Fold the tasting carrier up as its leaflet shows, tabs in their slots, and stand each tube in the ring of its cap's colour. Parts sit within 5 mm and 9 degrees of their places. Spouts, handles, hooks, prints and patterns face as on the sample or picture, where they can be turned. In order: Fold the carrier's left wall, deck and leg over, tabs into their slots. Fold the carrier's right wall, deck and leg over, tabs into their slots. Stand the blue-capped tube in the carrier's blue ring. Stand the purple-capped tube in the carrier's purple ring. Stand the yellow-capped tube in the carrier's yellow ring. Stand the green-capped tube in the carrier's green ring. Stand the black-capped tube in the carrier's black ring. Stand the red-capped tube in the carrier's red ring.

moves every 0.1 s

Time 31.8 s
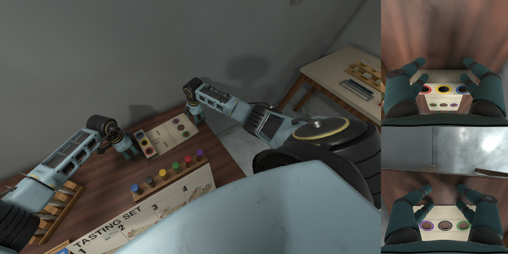C558 R505674371505600504557500418045t519470631i519531631m481532631r481471631e554603315 L434668321511599508443500582069t519542631i519457631m481459632r481541632e409593245

Rr500499500 L502528500
Rm500499500 L502516500
hold
hold
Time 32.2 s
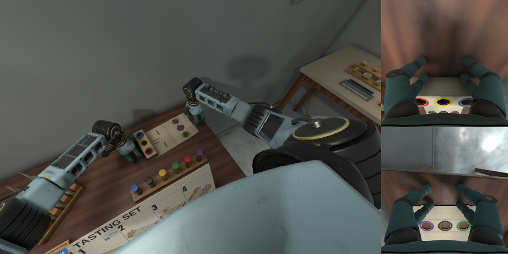C558 R504674371505600504557500418045t519470631i519531631m481532631r481470631e553603314 L434674322511599508443500582068t519542631i519457631m481459632r481541632e412595246

Rm500498500r500499500
Rr500498501
hold
R498501497499500501500 L503499500
R496502495498500503500 L505499501
R493502492m500501500r500498500 L505499501
R492501491
